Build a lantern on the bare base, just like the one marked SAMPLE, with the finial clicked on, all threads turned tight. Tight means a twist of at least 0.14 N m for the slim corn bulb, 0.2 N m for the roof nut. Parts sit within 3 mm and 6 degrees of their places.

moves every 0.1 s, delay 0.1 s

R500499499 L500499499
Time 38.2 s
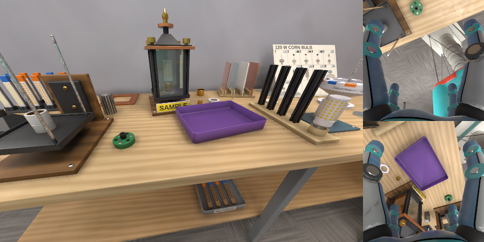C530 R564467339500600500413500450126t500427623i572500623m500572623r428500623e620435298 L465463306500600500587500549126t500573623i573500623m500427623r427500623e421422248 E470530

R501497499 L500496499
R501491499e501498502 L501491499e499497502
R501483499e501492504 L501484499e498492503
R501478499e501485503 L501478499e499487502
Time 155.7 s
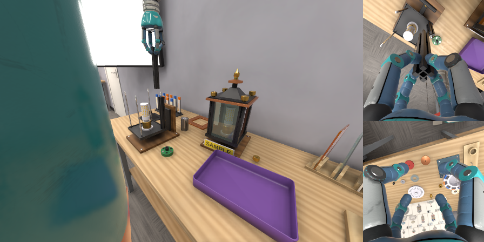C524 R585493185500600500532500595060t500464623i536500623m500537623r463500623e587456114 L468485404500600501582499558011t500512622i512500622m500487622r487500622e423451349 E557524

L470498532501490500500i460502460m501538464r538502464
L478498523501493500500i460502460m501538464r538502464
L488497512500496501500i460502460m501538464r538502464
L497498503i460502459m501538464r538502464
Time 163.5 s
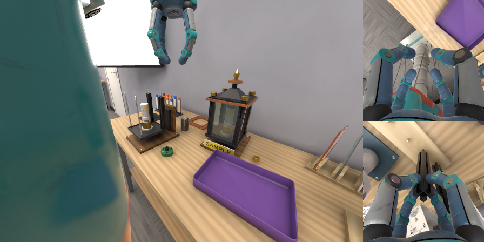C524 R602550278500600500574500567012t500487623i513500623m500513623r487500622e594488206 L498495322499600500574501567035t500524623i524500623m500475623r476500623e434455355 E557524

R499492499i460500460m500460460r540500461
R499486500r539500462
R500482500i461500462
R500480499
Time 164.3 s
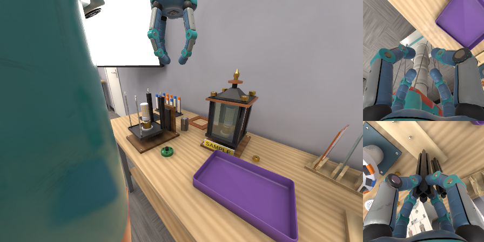C524 R602538278500600500574500567011t500488622i513500622m500513622r488500622e596482206 L498495322499600500574501567035t500524623i524500623m500475623r476500623e434455355 E557524

R500498499
hold
R498496499
R494485494
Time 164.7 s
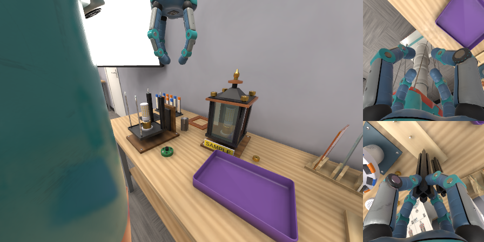C524 R601537278500600500574500567011t500488622i513500622m500513622r488500622e596482206 L498495322499600500574501567035t500524623i524500623m500475623r476500623e434455355 E557524

R490471488
R487460484
R484453481e510477485
R483451479e509475484
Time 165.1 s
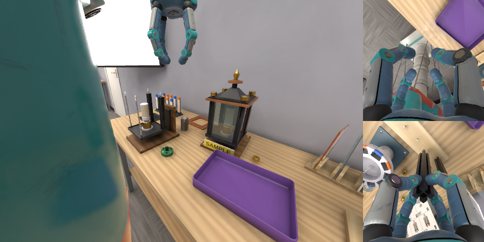C524 R596520271500600500574500567011t500488622i513500622m500513622r488500622e600475199 L498495322499600500574501567035t500524623i524500623m500475623r476500623e434455355 E557524

R482450479e507475486
R482450480e504469487
R483450480e502461485
R483451480e499458485
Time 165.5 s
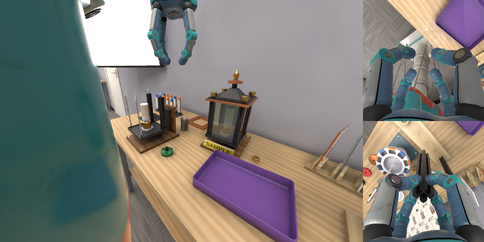C524 R589501263500600500574500567011t500488622i513500622m500513622r488500622e602460192 L498495322499600500574501567035t500524623i524500623m500475623r476500623e434455355 E557524

R483452480e497461486
R485460483e495466487
R489470488e495474489
R494483494
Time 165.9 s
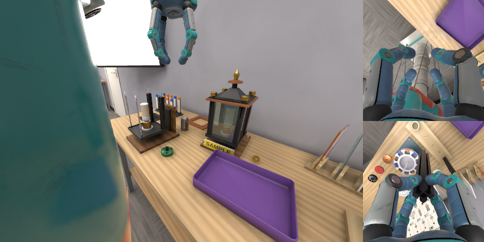C524 R583483256500600500575500567011t500488622i513500622m500513622r488500622e600445187 L498495322499600500574501567035t500524623i524500623m500475623r476500623e434455355 E557524

R498494498
hold
hold
hold
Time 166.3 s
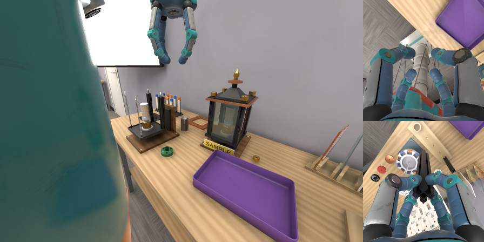C524 R583482255500600500575500567011t500488622i513500622m500513622r488500622e600444186 L498495322499600500574501567035t500524623i524500623m500475623r476500623e434455355 E557524

B499500503
B496500507
L499499499 B493500514
R497497498 B490500520
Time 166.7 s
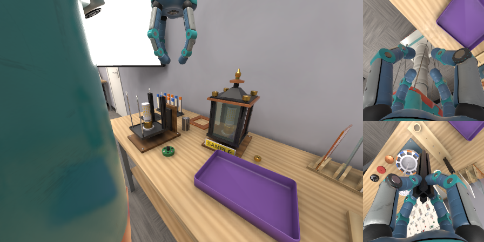C524 R583482255500600500575500567011t500488622i513500622m500513622r488500622e600444186 L498495322499600500574501567035t500524623i524500623m500475623r476500623e436455356 E557524

B488501524
R498498500 B485501529
L499499500 B482502536
B480503541
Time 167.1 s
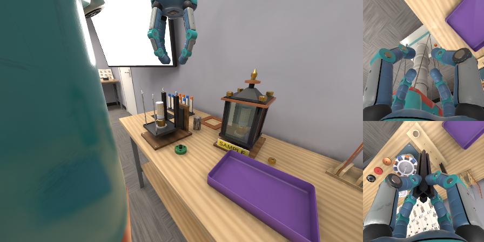C524 R583482256500600500574500567011t500488622i513500622m500513622r488500622e600444187 L498495322499600500574501567035t500524623i524500623m500475623r476500623e434455355 E557524

B477504549
B474504558
R499498500 B472505570
B470505579
